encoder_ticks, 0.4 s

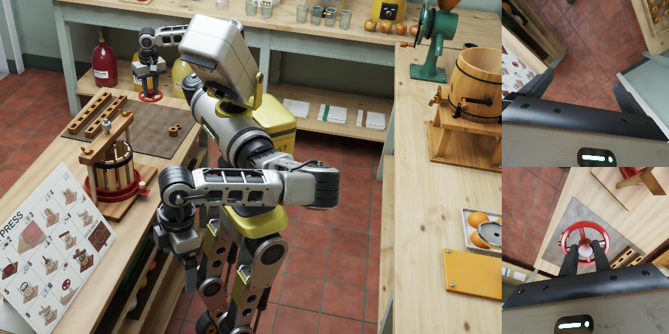R joints 73 141 -80 116 101 -83 61, 96 -562 263, 0 -1 -100, 100 9 0, 27. L joints -7 119 21 95 120 -98 14, 366 424 427, 0 0 -100, 0 100 0, 110. Torso joints 482. Base. Camera 635 1168 1273, -39 -70 -60, -89 46 5
2881,3649,1134,3372,3193,1103,2740,27,1966,3406,2282,3128,3418,929,2212,110,482,0,0,2048

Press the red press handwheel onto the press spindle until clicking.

2835,3550,1312,3452,3259,1026,2789,1,1967,3406,2282,3129,3418,929,2212,110,482,0,0,2048
